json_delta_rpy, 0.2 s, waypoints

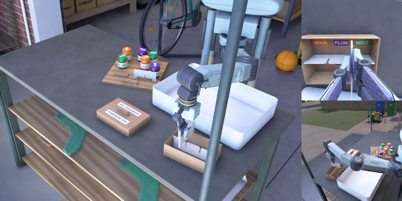R 865 -86 118, 0 0 -100, -26 -96 0, 2. Base. Camera 1828 72 957, -78 -24 -58, -31 95 3

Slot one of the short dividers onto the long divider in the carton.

{"arm": {"position": {"x": 0.0, "y": 0.0, "z": -8.0}, "grip": 0.00}, "base": {"forward": -0.3, "left": -0.1, "turn_left": 0.0}}
